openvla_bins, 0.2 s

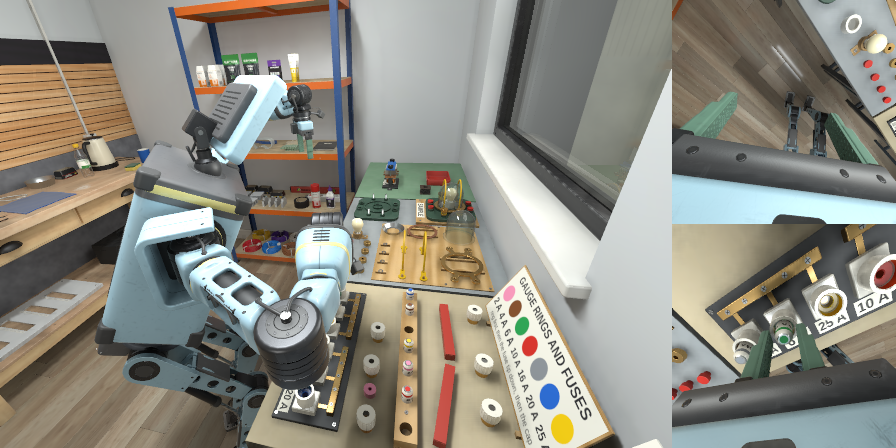R -7 190 794, 6 88 47, -51 43 -75, 30. L -120 -284 1197, 6 88 47, 37 42 -83, 110. Base. Camera 1461, -6 -88 -47

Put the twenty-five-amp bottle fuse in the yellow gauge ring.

130 116 120 128 128 128 80 128 128 128 128 128 128 255 128 128 128
